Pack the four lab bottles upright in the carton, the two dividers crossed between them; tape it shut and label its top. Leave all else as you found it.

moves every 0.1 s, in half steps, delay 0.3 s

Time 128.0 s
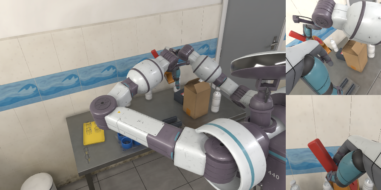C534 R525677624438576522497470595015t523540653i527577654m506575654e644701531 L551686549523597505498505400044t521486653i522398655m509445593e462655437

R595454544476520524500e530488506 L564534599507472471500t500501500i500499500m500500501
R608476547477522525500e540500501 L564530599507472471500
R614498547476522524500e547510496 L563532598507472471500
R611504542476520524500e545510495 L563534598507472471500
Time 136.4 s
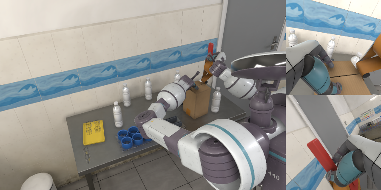C534 R615678617466537587587478543015t526540653i529577654m505573653e695723508 L585729602561570536550500414031t523477653i522406654m509446591e501697463

R494518495500484500500
R498520496500488500500
R500518497 L494492497
R497514497500498500500 L485466492
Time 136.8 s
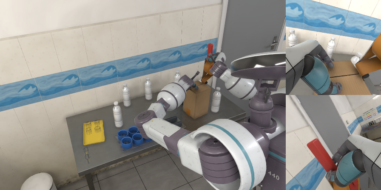C534 R614680616461537584584477549015t525540653i529577654m505574653e699723506 L585729602561570536550500414031t523478653i522406654m509446591e501697463

R488510495t499534486 L462442479t500502500i500499500m500500502
R477506490e487504505 L436428463e432460471
R465504482e479506508 L416422453t500501500e416454459
R458504478e472510507 L408422449e416456450
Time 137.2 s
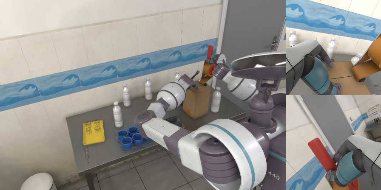C534 R614682616458537583583478552015t527541653i529578654m505573653e700724505 L583724601561571536551500414033t521479653i521405654m509446591e498694462

R456506477t497533486e466514507 L406430449499504501500e418456447
R458504478e466512507 L403434449498510509500e420448446
R458506478t496533486i500473489e466512507 L399442448496514516500e422440443
R458504478e466512507 L394450447495520520500e428434440
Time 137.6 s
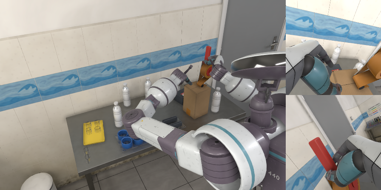C534 R607682612458537583583478552015t527541653i529578654m505573653e695726506 L566709591561571536551500414035t522480653i522404654m509446593e480686452

R456506477e465512506 L393454445496526526500e435432441
R458504478t494533486e465510506 L391456447494530530500e445432444
R458504478e465510506 L393458448493532534500e454434450
R458504478e465510506 L396458448493534537500e461438454
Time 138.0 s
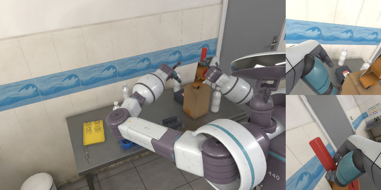C534 R599682607458537583583478552014t527541653i528578654m505573653e688728507 L545698579555578529541504409035t522480653i522404654m509446593e465673439

R458506478e462510506 L396458448493536537500e467446456
R457506479e463510505 L396456448493536537500e471450457
R459500479t493533486e463506505 L394458447493534537500e474454460
R459498476e465504506 L396456445493534537500e478456461
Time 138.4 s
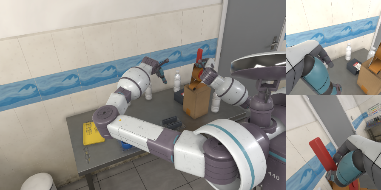C534 R590682602458537583583478552015t526541653i528578654m505573653e681730508 L522689567539591515517509402035t522480653i522404654m509446593e457661429

R461498475e463506505 L397458444493534537500e481460464
R461500475e463506505 L397460444495534536500e484462464
R461496478504500496500m502488495e468502506 L417470457494526527500
R459494476508500488500e471496508 L458484478495514514500
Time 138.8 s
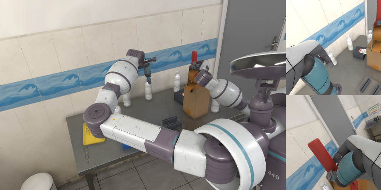C534 R581683597458537583583478552015t522541652i528577654m505575654e673732509 L499681556516599504491506401035t521480653i522404654m509446593e452652420

R459492476512500481500e476492511
R456492477514500475500e479488514
R449500473517500469500e481486515
R440508465521500462500e482488514
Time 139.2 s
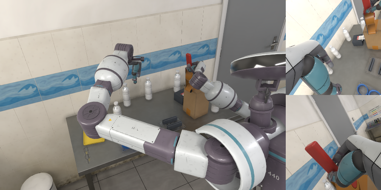C534 R573682592460536584582472551016t519540652i528576654m506577655e666732511 L485676548500600500475500403035t521480653i522404654m509446593e450648417

R433518461525498455500t501533487i501476490m500487494e482490511
R433528461526498454500e485492508
R436538463526498456500e486494506
R439544466526498456500e489494506
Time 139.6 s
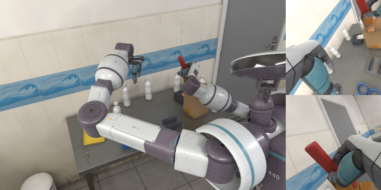C534 R562683586469533589572447545016t519540652i529576654m506577655e662730513 L485676548500600500475500403035t521480653i522404654m509446593e450648417

R442552469526498454500e490496505
R445558469526498454500e493496502
R449566470525498455500t502534486i498477490e496498502
R453572471525498455500e497500500
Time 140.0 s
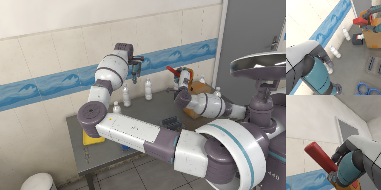C534 R549690578478524595550419532016t519540653i531575654m506576654e659729514 L485676548500600500475500403035t521480653i522404654m509446593e450648417

R459580476525498455500e499502499
R464584480526498454500
R471586484526500454500e503498500
R477592487526500454500e504498501
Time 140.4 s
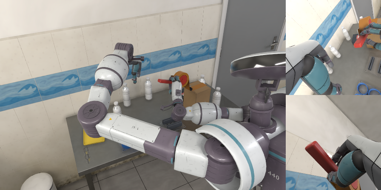C534 R538705572484512598520403515016t520540653i529576654m505575654e657729514 L485676548500600500475500403035t521480653i522404654m509446593e450648417

R485572492520498464500e506498503
R494538497509498481500e507498501
Re504496501
hold
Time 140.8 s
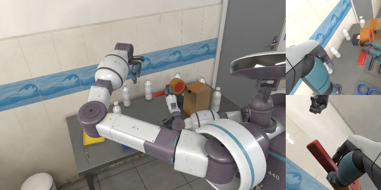C534 R532722568486497599488401496016t521540653i529576654m506575654e657730514 L485676548500600500475500403035t521480653i522404654m509446593e450648417

hold
hold
Ri500475490m501491496
L500500500
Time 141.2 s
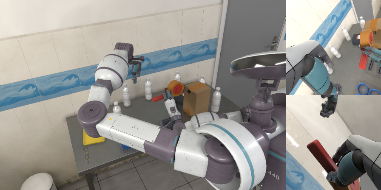C534 R532725568486496599485401494016t521540653i529576654m506574654e658729514 L485676548500600500475500403035t521480653i522404654m509446593e450648417

hold
hold
L500500500
hold
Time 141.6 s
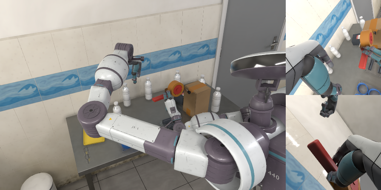C534 R532725568485496599485401494016t521540653i527577654m506574654e658729514 L485676548500600500475500403035t521480653i522404654m509446593e450648417

R501500501501500496500
R507506507504500493500
R513508512505500491500
R518508513
R517502511
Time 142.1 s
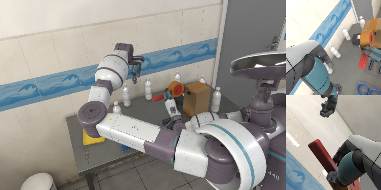C534 R532725569485496599484402494016t521540653i527577654m506574653e659729514 L485676548500600500475500403035t521480653i522404654m509446593e450648417

R513502506i502474489
R509504505
R506510503
R503514503
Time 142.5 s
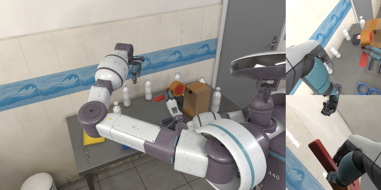C534 R535727571485495599481402492015t523540653i527577654m506574653e662728514 L485676548500600500475500403035t521480653i522404654m509446593e450648417

R503518503t496534486
R503520503
R504522501e496502499
R501520501e494502500
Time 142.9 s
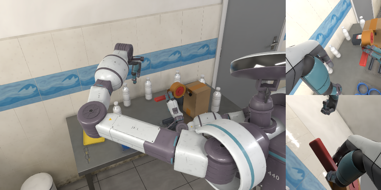C534 R535729571485495599481402493015t524540653i528577655m506573653e661729513 L485676548500600500475500403035t521480653i522404654m509446593e450648417

R497508500500500503500e490504499
R494494497496500507500e487506496
R497470497491500516500e491504498
R503450500486500525500t495534486m500493497e493502499
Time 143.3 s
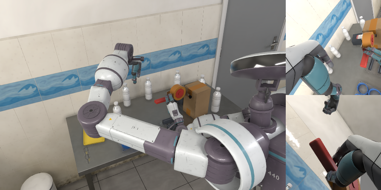C534 R535734571485495599482402493015t524540653i528577655m506573653e660731513 L485676548500600500475500403035t521480653i522404654m509446593e450648417

R514434505480500533500e499502499
R526424513478500539500e503498500
R535422518478502542500e507498501
R541428521477502544500e509498502
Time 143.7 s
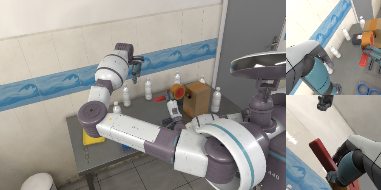C534 R536727571485502599497400502015t523540653i529577654m506574654e659732512 L485676548500600500475500403035t521480653i522404654m509446593e450648417

R545434525477500544500e513498501
R548436528478500542500e516498501
R545440525478502542500e510500498
R536448517478502539500e498504496
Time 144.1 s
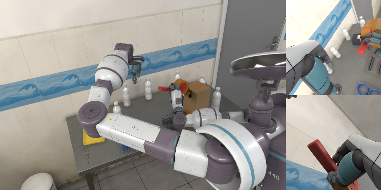C534 R543713576482516597529407521016t521540653i529577654m506575654e661731512 L485677548500600500475500403035t521480653i522404654m509446593e450648417

R504448498483502533500t499533487m501490496e472506498
R472452480488502525500e443508500
R445454466492502515500e424506501 L499502499
R437456462497500506500e422500502
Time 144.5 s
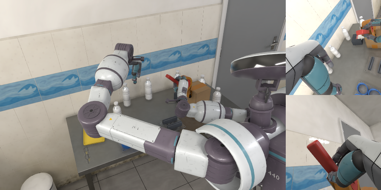C534 R551701580476527593555425536016t519540653i529576654m506576654e661732511 L485676548500600500475500403035t521480653i522404654m509446593e450648417

R458470472e449496502
R485490489501500499500t501534486m500489495e482498502
R503498500e499498501
Re501498501
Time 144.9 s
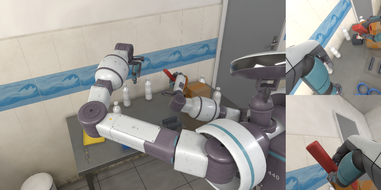C534 R542693574473530592563433540016t519540653i529576654m506576654e649733511 L485676548500600500475500403035t521480653i522404654m509446593e450648417

hold
hold
hold
R499498499
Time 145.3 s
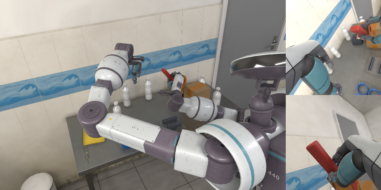C534 R540692573473530592563433540016t519540653i529576654m506576654e647733511 L485676548500600500475500403035t521480653i522404654m509446593e450648417

Rt502534486
hold
hold
hold
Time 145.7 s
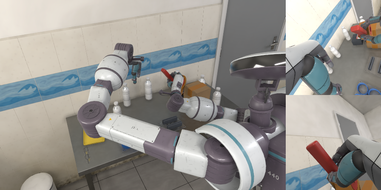C534 R540692573473530592563433540016t519540653i529576654m506576654e647733511 L485676548500600500475500403035t521480653i522404654m509446593e450648417

R486454498490482491500e509476519
R475418504481466482500e520450540
R478422542479458478500e540436548
R485468584478458477500t503534486e560438544
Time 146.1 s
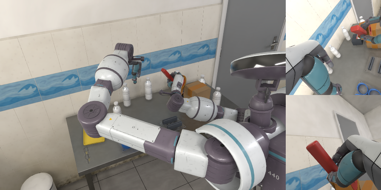C534 R539692573472531591562433541016t519540653i529576654m506576654e647732513 L485676548500600500475500403035t521480653i522404654m509446593e450648417

R494494614478458480500e567440539
R494498622479460481500e563434538
R496502621479460481500e553430537
R495504618479460481500e543426536
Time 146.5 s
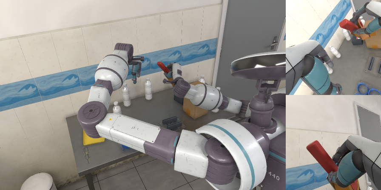C534 R534681584455550574536435567016t520539653i529576654m506575654e656719522 L485676548500600500475500403035t521480653i522404654m509446593e450648417

R497516613478460483500e534422534
R496532605478460483500e523424532
R499554581485472487500e512458516
R501574552494484495500e503498500
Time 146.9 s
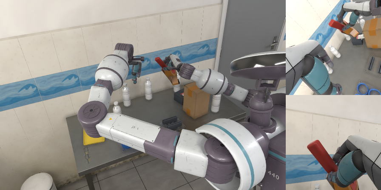C534 R531684609445567550506444582016t520540653i529576654m506575654e664704530 L485676548500600500475500403035t521480653i522404654m509446593e450648417

R500584524499492499500e504524490
R500584508499496499500e504530487
R501590499500496497500e504534484
R503588500500496497500e502534483
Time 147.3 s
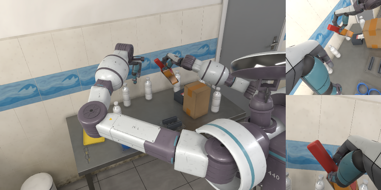C534 R530696622444576533487452587016t520540653i529576654m506575654e665699531 L485677548500600500475500403035t521480653i522404654m509446593e450648417

R501588501500496497500e501530484
R500592500e498530485
R501594499499496499500t504534486
R501582499499496499500
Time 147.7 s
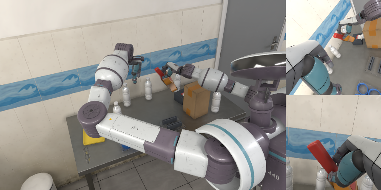C534 R530717623444577530483454587016t520540653i529576654m506575654e666707528 L485676548500600500475500403035t521480653i522404654m509446593e450648417

R503550500500498497500
R501516499
hold
hold
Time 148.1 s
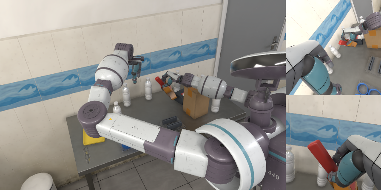C534 R530736623444578527480456588016t520540653i529576654m506575654e665713525 L485676548500600500475500403035t521480653i522404654m509446593e450648417

hold
hold
hold
R501494501
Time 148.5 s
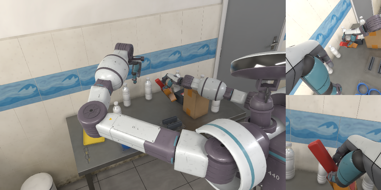C534 R531737623444578527480456587016t521539653i529576654m506575654e665712525 L485676548500600500475500403035t521480653i522404654m509446593e450648417

hold
hold
hold
hold
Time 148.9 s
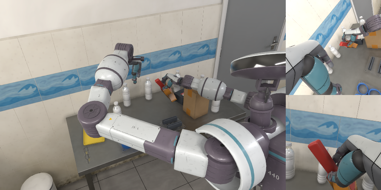C534 R531737624444578527480456587016t521539653i529576654m506575654e665712525 L485676548500600500475500403035t521480653i522404654m509446593e450648417

R510498501
R517500502503500500500
R514516502
R503532500
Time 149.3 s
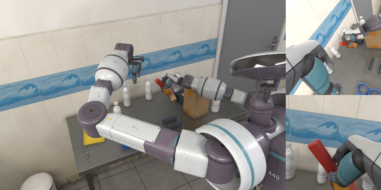C534 R531737624444578527480456587016t521539653i529576654m506575654e665712525 L485676548500600500475500403035t521480653i522404654m509446593e450648417

R487540496501494493500
R470538494499490483500t505534486
R450534492496484472500
R436536487495478463500e434430543
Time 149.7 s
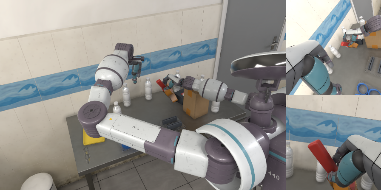C534 R533740624444578527480455587016t521539653i529576654m506575654e666714524 L485676548500600500475500403035t521480653i522404654m509446593e450648417

R437540480498476458500
R444548473498476458500
R453554468500476459500
R460554466502476462500
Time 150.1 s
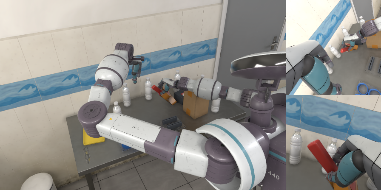C534 R522751622459589519460464584016t521540653i529576654m506575654e652703531 L485676548500600500475500403035t521480653i522404654m509446593e450648417

R464558465504478463500
R470564462504478463500e435488497
R479562464504480466500e445492495
R487556467506482470500e456500492
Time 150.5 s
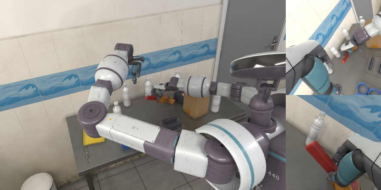C534 R513763614484598515437479575016t521540653i529576654m506575654e637698532 L485676548500600500475500403035t521480653i522404654m509446593e450648417

R493548472505486477500e467504492
R497538476505488483500
R499530480504490487500
R502524486502492489500
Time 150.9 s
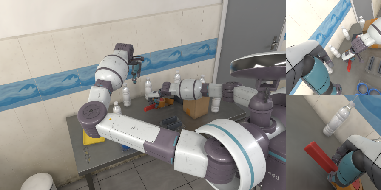C534 R510776607507598518424493564016t520540653i529576654m506576654e626697531 L485676548500600500475500403035t521480653i522404654m509446593e450648417

R501512493
hold
hold
hold
